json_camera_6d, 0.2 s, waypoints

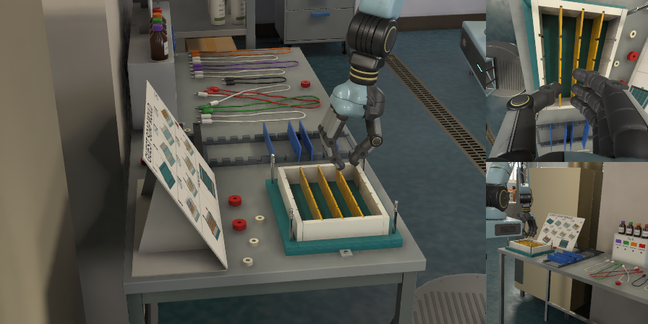R 229 -15 1634, -13 90 42, -98 -7 -16, 16, tips 0 -21 176, 30 18 178, 0 18 178, -30 19 178. Base. Camera 1736, -2 -90 -44
{"arm": {"position": [0.229, -0.015, 1.634], "rotation": [0.109, 0.432, -0.895, -0.985, -0.075, -0.156], "gripper": 0.016, "thumb": [0.000, -0.021, 0.176], "index": [0.030, 0.018, 0.178], "middle": [0.000, 0.018, 0.178], "ring": [-0.030, 0.019, 0.178]}, "base": [0.000, 0.000, 0.000]}

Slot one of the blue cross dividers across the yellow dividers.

{"arm": {"position": [0.211, -0.041, 1.661], "rotation": [0.108, 0.430, -0.896, -0.987, -0.064, -0.149], "gripper": 0.016, "thumb": [0.000, -0.021, 0.176], "index": [0.030, 0.018, 0.178], "middle": [0.000, 0.018, 0.178], "ring": [-0.030, 0.019, 0.178]}, "base": [0.001, 0.000, 0.000]}
